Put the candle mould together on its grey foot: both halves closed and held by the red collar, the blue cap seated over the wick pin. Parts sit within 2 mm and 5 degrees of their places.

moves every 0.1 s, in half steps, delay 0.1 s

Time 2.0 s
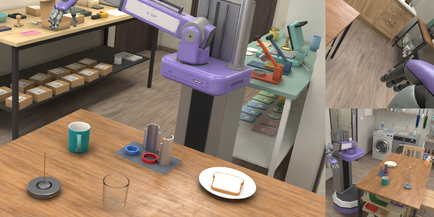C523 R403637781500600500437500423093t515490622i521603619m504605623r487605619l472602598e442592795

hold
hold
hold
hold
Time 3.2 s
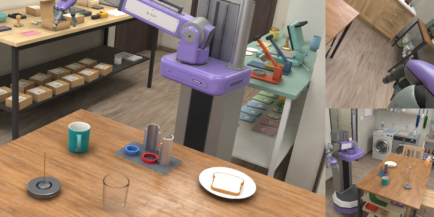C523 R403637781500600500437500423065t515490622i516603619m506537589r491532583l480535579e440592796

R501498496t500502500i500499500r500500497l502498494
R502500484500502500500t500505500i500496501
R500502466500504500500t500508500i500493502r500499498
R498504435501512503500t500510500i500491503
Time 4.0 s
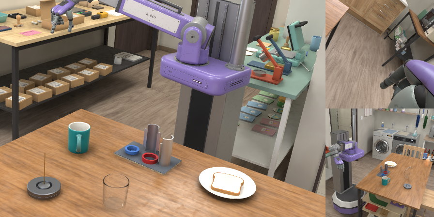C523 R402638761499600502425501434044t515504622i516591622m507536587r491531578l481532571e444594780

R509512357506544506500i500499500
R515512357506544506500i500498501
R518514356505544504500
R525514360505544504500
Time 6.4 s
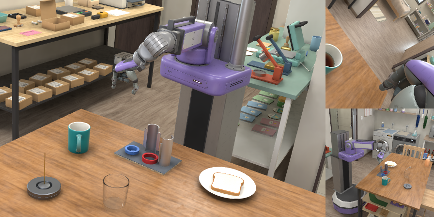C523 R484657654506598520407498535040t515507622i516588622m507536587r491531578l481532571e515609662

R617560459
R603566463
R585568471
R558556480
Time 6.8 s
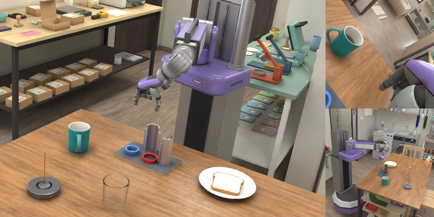C523 R506668646506598520407498536040t515507622i516588622m507536587r491531578l481532571e532618655

R536540488
R517520495
hold
R499500502
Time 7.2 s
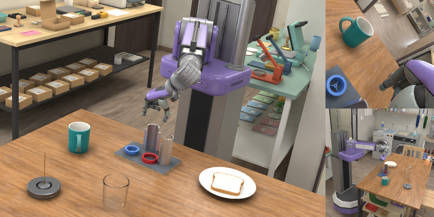C523 R512675643507598520407499536040t515507622i516588622m507536587r491531578l481532571e539625652

hold
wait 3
R499498504
hold
hold
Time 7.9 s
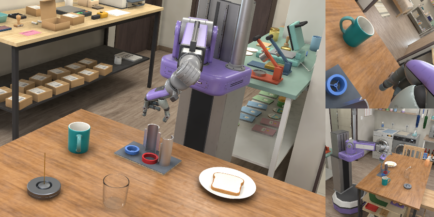C523 R512675643508598520407500536040t515507622i516588622m507536587r491531578l481532571e538625652

R497498501
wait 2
R499506502t500501500i500499500
R501516504i500497500
R501528504t500507500i500491501m500499497r500499497l501500498
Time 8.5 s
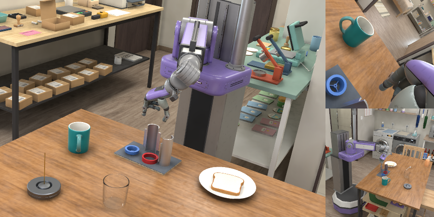C523 R512676644508598520407500536040t515507622i516588622m507536587r491531578l481532571e538625652

R499536504t499500500i499498500m500501500r500500499l501500500
R499538504t500501500i499500500m500501501r500500501
R499534504t500501500i500493500m499500500r500500499l501500500
R499526502t500499500i499500500m500500501r500500501l501500501
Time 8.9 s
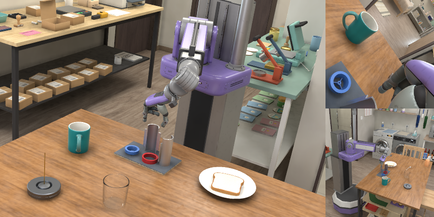C523 R512682644508598520407500536035t515510622i515583623m507536586r491531578l482532570e538630652

R499518502t500501500i500498500
R500510500t500505500i500497500
Rt500509500i500492500
Rt500510500i500491500r500500499
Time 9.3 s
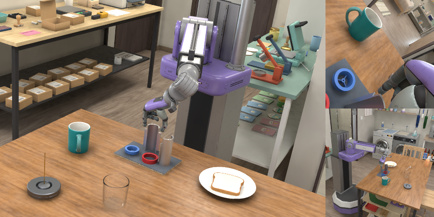C523 R512686644508598520407500536031t515512622i515579623m507536587r492531579l482532571e538633652

Rt500509500i500492500
Rt500500499m500500499
Rt501506498i502487498m500499497r500499497l501500498
Rt501514496i502482497m500498496r500499496l502499496
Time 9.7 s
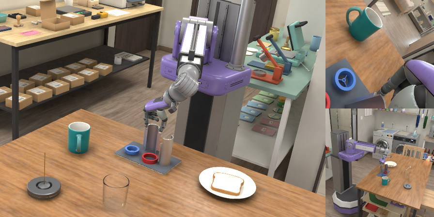C523 R512686644508598520407500536023t515516623i515574623m507536587r492531578l482532571e538633652

Rt502517496m500498496r500499496
Rt502520496i502483497m500498496r500499496l502499496
Rm500498496r500499496l502499496
Rt501518496m500499496r500499496l501499496
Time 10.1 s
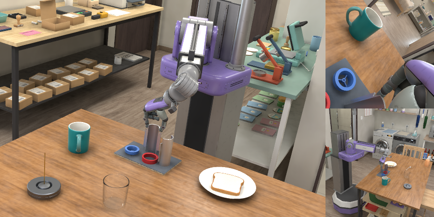C523 R512686644508598520407500536021t515516622i515571623m507534582r492530574l483530566e538633652

Rm500499496r500499496l501499496
Rm500499496r500499496l501500497
R497490501m500499496r500499496
R497476501m500499496r500499496l501501498
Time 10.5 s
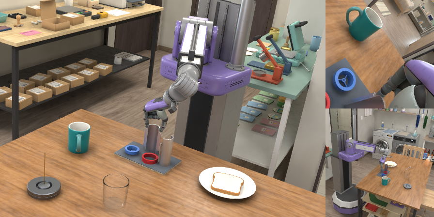C523 R512686644508598520407500536020t515516622i515571623m507533577r492528569l484529561e538633652

R494454498500496500500m500499496r500500496l500501499
R488432491500490500500
R473422480500482500500m500500497r500500497l500501499
R454428462500472500500
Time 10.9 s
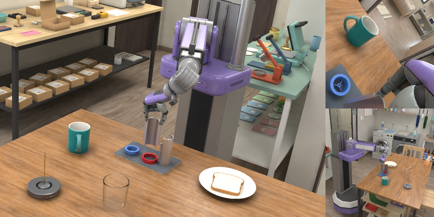C523 R511677643507598520405500533020t515516622i515571623m507532572r492528566l483530558e538628652

R434444442498462499500
R414460426498452499500t501517497m500501499r499501498l501500500
R401468415499446502500
R395470409499442502500
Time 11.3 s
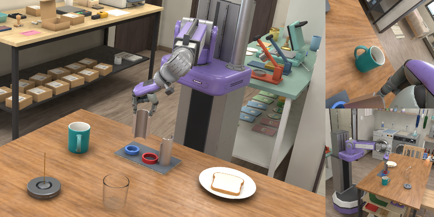C523 R498667631503598521400501508020t515516622i515571623m507532570r492528565l483531557e531618648

R395470409497442501500t501518496r500500498
R393468408497442501500
R395466409497442501500
R395466409497442501500
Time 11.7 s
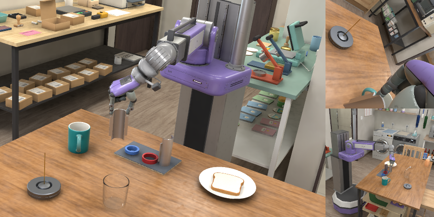C523 R478662614495598521404501471021t515516622i515571623m507533570r492529564l483531557e516614640

R396466410497442501500
R395462407496442501500
R397460408496442501500
R399458408496442501500
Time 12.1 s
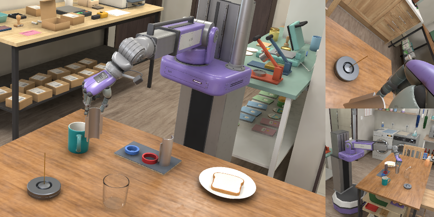C523 R458655596488598518422502438021t515516622i515571623m507533570r492529564l483531557e497608631

R403456410497444501500
R408454412497446501500
R418464420496452501500
R428484429496458501500
